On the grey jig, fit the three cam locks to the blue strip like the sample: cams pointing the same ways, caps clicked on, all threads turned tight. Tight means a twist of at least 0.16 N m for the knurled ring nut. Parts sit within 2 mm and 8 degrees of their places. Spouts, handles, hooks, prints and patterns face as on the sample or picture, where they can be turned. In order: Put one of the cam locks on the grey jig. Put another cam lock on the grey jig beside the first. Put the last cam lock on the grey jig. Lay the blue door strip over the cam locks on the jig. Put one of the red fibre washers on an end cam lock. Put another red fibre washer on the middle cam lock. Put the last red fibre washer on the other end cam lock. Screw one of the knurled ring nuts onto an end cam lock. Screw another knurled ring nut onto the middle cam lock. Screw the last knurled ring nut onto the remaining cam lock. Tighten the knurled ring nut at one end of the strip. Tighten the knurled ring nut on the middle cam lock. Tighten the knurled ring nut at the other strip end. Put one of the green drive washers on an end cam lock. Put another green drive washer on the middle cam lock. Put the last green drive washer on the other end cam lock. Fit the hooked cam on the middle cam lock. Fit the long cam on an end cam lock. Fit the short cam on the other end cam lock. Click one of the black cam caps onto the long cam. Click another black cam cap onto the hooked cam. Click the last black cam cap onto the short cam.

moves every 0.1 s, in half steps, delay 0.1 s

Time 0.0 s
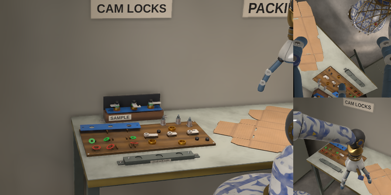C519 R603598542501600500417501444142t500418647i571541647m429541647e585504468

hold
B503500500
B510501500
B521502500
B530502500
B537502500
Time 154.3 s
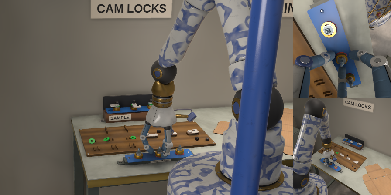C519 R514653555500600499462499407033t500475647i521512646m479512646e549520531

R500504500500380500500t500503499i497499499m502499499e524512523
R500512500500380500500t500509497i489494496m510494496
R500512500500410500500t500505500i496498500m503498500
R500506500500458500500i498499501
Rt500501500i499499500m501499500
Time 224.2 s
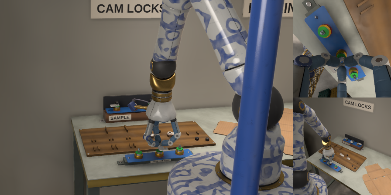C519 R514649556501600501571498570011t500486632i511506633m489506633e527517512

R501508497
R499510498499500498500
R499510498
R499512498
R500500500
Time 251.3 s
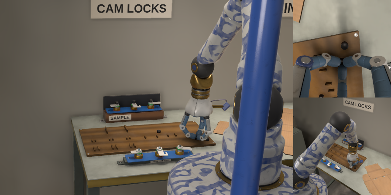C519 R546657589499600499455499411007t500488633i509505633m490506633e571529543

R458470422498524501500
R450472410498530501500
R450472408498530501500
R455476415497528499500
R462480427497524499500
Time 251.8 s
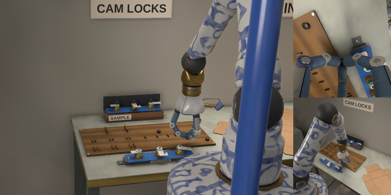C519 R533648567499600499434499425007t500488633i509505633m490506633e561517529

R474494452500516500500
R486508477498508501500
hold
R499502498
hold
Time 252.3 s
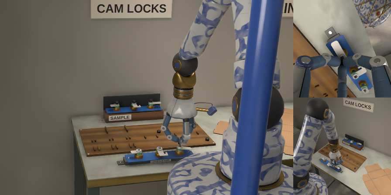C519 R529648560500600499428499430007t500488633i509505633m490506633e558516527

hold
hold
R500502500502500499500
R500502500503500501500
R500506500
R500510500
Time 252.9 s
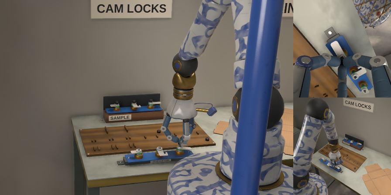C519 R529649560499600500428499430007t500488633i509505633m490506633e558516527

R500512500m507494494
R500510500
hold
R500498500
hold
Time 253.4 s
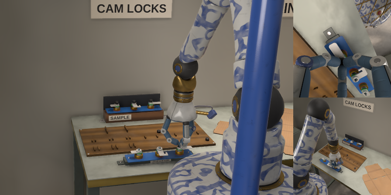C519 R529650560499600500428499430007t500488633i509505633m490506633e557516528

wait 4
Rt500507495i492495494m508493493
R500502500t500511492i487492489m513490488
R500506500t500514489i484490485m517488484
R500512500
R500516500i483489485
R500520500i482490485m518489485
R502524499t500514491
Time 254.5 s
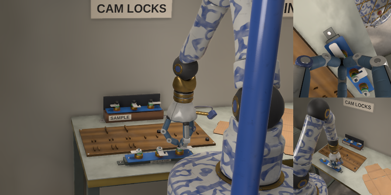C519 R529651560499600500428499430007t500488632i510505632m490506632e557517528

R502528499
R499500503500500500500
R500500500
hold
hold
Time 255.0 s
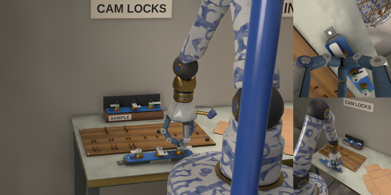C519 R529651560499600501428500430007t500488633i510506633m490506633e557516528

hold
hold
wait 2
R500508500497500499500
R500514500
R500518500
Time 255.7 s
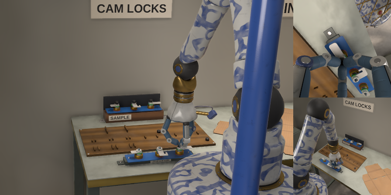C519 R529651560499600500428499430007t500488633i510506633m490506633e557517528

R500522500
R500526500
R500532500
R500534500
R500534500
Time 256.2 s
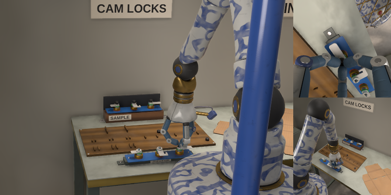C519 R530651560499600501428500430008t500488631i510506631m490507631e557517529

R498500501
Rt500513493i483490488m517489488
R500504500500500500500t500511493i485492489m514491489
Rt500508495i488493492m511493492
Rt500505497i492495495m507495495
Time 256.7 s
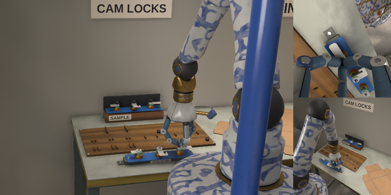C519 R529651560499600500428500430007t500488632i510506632m491506632e557517528

Rt500503498i494497497m505496497
R500502500
R500498500
R500496500
hold
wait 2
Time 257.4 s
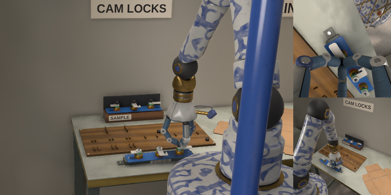C519 R529650560499600500428499430007t500488633i510505633m491506633e557516528

R503502501
R503504501
R500502500
Rt500504498
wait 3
Rt500503498i496498497m504497497
Rt500501499i498499499m502499499
Rt500499500i501500500m499500500
Ri501501500m499501500
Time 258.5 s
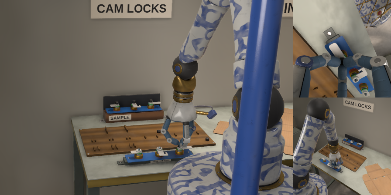C519 R529651560499600500428500430008t500487633i510506633m491506632e557517528

Rt500498500i502501500m498501500
Rt500497500i503502500m497502500
Rt500496500i504502500m495503501
Rm494503501
hold
Rm494503502
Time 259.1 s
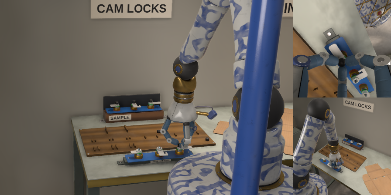C519 R530651560499600500428499430015t500483633i514508633m488507631e557517528

R498498501t500499500i502501500m493505502
R502490506500502500500m492505502
R507480512500504500500i501501500m492505503
R524482533500510500500m492503502
R547496557500518500500m498500501
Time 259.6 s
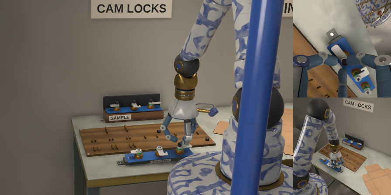C519 R532648563499600500426500433022t500482633i515509633m481511634e560516527

R560504573500524500500m503498499
R563504576500526500500
R562504574500524500500
R562506572502524499500
R555506562502522499500m501499500
